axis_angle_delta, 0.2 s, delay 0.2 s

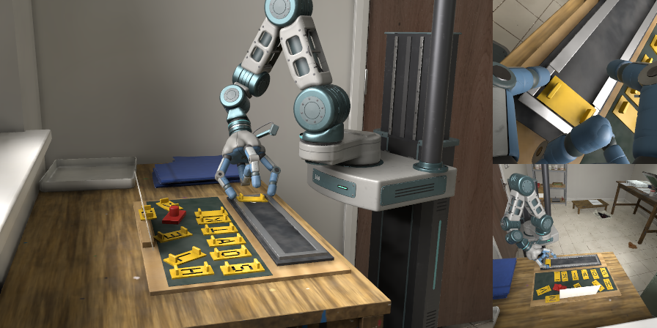R 407 23 40, 16 61 -78, 97 -25 0, 78, tips 0 -52 157, 62 0 158, 0 45 157, 24 0 98. Camera 1048 1141 425, -48 -85 -24, -87 49 1

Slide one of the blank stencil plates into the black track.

position: 0.0 0.0 0.0; gripper: 6.8; thumb: 0.0 0.8 0.1; index: 0.0 0.0 0.0; middle: 0.0 -0.1 0.1; ring: 0.0 0.0 0.0
